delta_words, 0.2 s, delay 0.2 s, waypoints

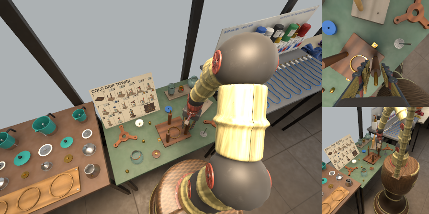R 169 828 435, 0 100 -1, 90 0 -43, 32. Base. Head -23 55. Camera 962, 0 82 57, 100 0 0

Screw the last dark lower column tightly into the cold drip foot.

R right 0 ccw 54 B501499500
